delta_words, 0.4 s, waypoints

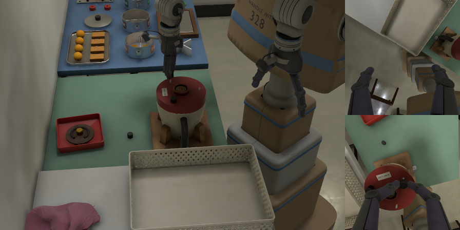R -9 885 1243, 0 100 0, 25 0 97, 13, tips 0 -13 145, 0 17 146. L 256 722 912, 0 100 0, -63 0 78, 126, tips 0 75 146, 0 -74 147. Base. Camera 1103, 0 65 76, 100 0 0

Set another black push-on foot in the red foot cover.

R down 10 close 13t500511495i500482492 L right 0 B500500500
